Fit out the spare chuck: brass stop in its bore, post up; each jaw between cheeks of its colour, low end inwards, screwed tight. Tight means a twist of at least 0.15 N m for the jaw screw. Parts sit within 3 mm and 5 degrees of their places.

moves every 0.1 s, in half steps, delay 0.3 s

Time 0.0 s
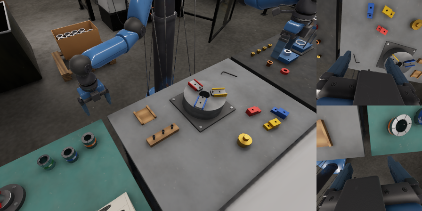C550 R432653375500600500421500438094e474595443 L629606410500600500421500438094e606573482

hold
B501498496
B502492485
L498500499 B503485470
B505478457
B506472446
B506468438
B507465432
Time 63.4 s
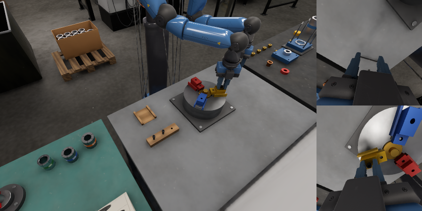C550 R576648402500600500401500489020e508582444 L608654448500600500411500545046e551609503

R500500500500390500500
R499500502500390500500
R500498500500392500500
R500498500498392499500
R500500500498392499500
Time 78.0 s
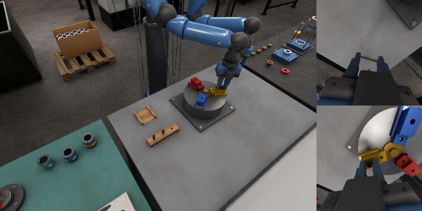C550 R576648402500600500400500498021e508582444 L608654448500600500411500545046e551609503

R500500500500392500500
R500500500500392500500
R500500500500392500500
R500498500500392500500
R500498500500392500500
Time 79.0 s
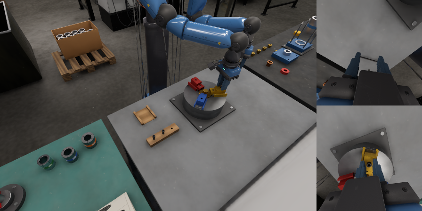C550 R576648402501600500550500414021e508582444 L608654448500600500411500545046e551609503

R500500500499392502500
R500500500498392499500
R500500500500392500500
R500498500500392500500
R500498500500398500500
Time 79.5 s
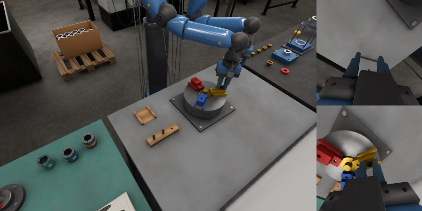C550 R577648402500600500600500500021e509582444 L608654448500600500411500545046e551609503

R499500502500438500500
R499500502500480500500
hold
R500500500500500500480
hold
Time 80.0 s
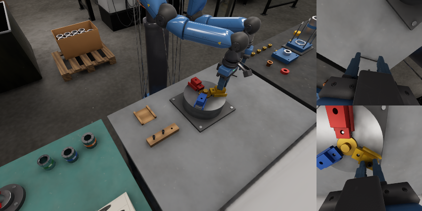C550 R576648402500600500570500572021e508582444 L608654448500600500411500545046e551609503

hold
hold
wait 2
R498498499500508500500
R498498499500546500500
R498498499500588500500
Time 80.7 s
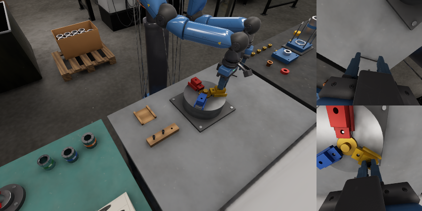C550 R577648402500600500570500572012e509582444 L608654448500600500411500545046e551609503

R498498499500606500500
R498498499500608500500
R498498499500608500500
R498498499500608500500
R498498499500608500500
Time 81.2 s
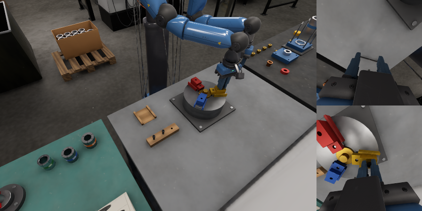C550 R577648402500600500597500524012e508582444 L608654448500600500411500545046e551609503

R498498499500608500500
R498498499500608500500
R498498499500608500500
R498498499500608500500
R498498499500610500500
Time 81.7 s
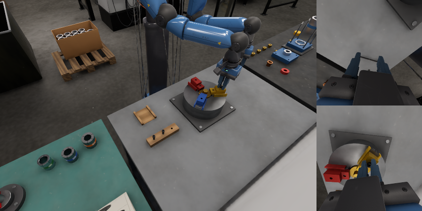C550 R577648402500600500570500428012e508582444 L608654448500600500411500545046e551609503

R497498500500608500500
R497498500500608500500
R497498500500608500500
R497498500500608500500
R497498500500608500500
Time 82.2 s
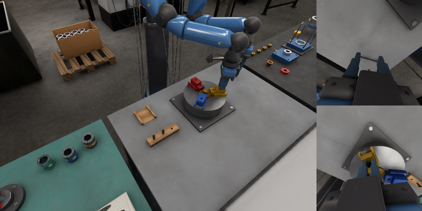C550 R577648402500600500464500407012e508582444 L608654448500600500411500545046e551609503

R497498500500608500500
R497498500500608500500
R499498502501608498500
R499498502501610498500
R499498502500608500500
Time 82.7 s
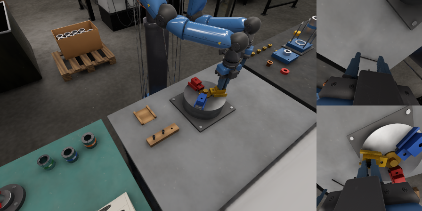C550 R577649402500600500403500474012e508582444 L608654448500600500411500545046e551609503

R499498502500608500500
R500498500500608500500
R500496500500608500500
R500496500500610500500
R500498500500610500500
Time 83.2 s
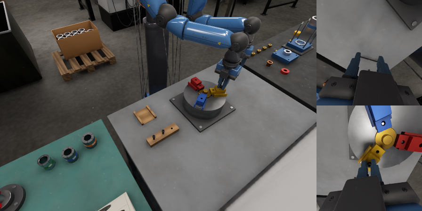C550 R577649402500600500429500571012e508582444 L608654448500600500411500545046e551609503

R500498500500602500510
R498498499500564500508
hold
R500498500
hold
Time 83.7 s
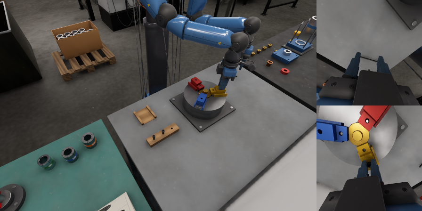C550 R577648402500600500528500596012e509582443 L608654448500600500411500545046e551609503

hold
hold
hold
R488480493500484500514
R472464481500466500500
R448474465500450500500
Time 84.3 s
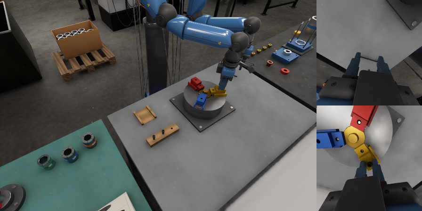C550 R576648402500600500532500595020e509582443 L608654448500600500411500545046e551609503

R427492451500438500500
R416502443500432500500
R416506443500432500500
R417506444500432500500
R417506444500430500500
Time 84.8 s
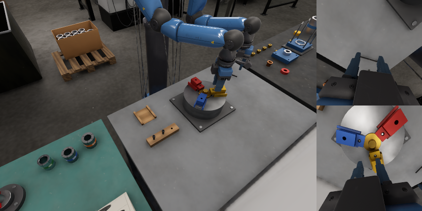C550 R563643393500600500490500599034e498589441 L608654448500600500411500545046e551609503

R419510445499430502500
R419516445499430502500
R419522445499430502500
R420530446500432500500
R423536449500432500500
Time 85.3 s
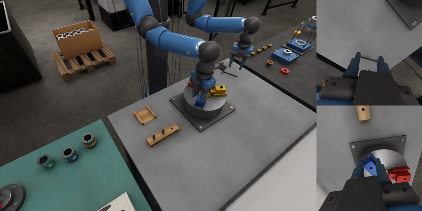C550 R540646378501600500430500572034e486593437 L608654448500600500411500545046e551609503

R423540449499430502500
R423542449499430502500
R428540449500434500500
R437534457500442500500
R451526465497454500500
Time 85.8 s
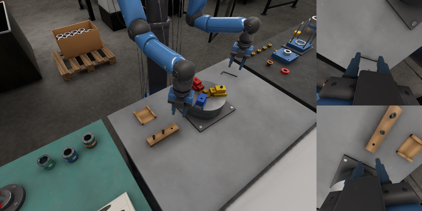C550 R520654364500600500402500520034e479593433 L608654448500600500411500545046e551609503

R472516481497474500500
hold
hold
R502498501500500500500
hold
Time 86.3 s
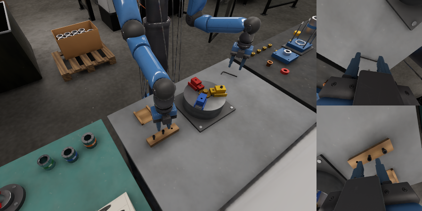C550 R505663354500600500404500473034e474591427 L608654447500600500411500545046e551609503

R500502500
R500518500
R500534500
R500536500
R502530501
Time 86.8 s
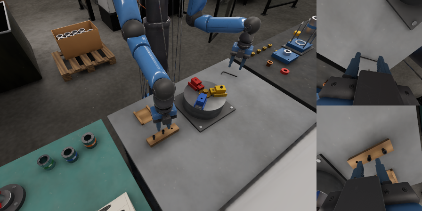C550 R505663354500600500404500473034e474591427 L608654448500600500411500545046e551609503

R500518503
hold
hold
R500500500500500500466
R500500500
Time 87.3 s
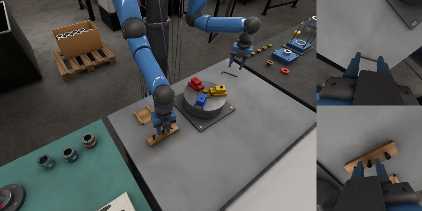C550 R505671354500600500404500473034e475589425 L608654448500600500411500545046e551609503

hold
hold
hold
hold
hold
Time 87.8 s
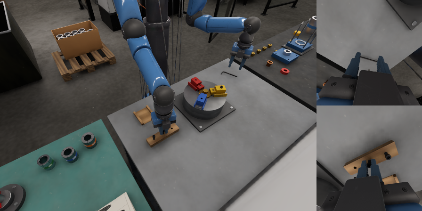C550 R505671354500600500404500473012e475589425 L608654448500600500411500545046e551609503

hold
R500474500
R502450501500494500500
R513446510500470500500
R527450521502444501500
R541452529502430501500
R549456535500426500500
